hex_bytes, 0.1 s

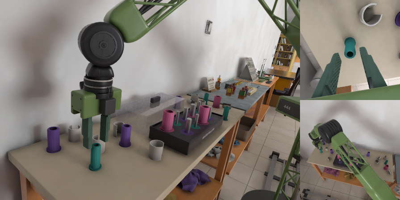R -106 262 441, 0 100 0, 60 0 80, 40. Base. Camera 332, 3 29 96, 99 -11 0

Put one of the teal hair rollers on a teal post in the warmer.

800801871800800800A2A800800800
